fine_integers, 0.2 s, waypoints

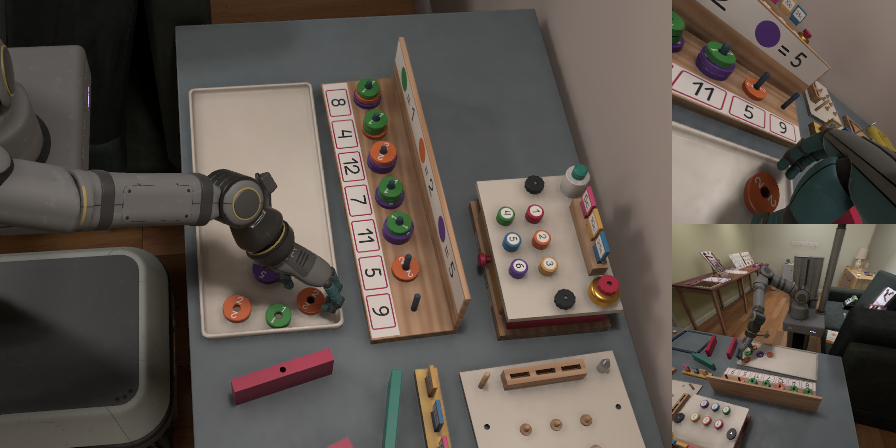R 481 -225 37, 0 0 -100, 87 -49 0, 47, tips 13 10 104, 17 69 105, 3 69 105. Base. Camera 385 -813 1226, 10 50 -86, 99 -10 6
48086,-22450,3682,-27119,-15816,-9,4652,1261,978,10434,1740,6893,10534,310,6886,10506,0,0,0

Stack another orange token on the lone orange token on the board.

48323,-22613,2967,-27591,-14981,-17,4699,1271,1024,10433,1821,6900,10534,314,6880,10511,-4,-15,-3
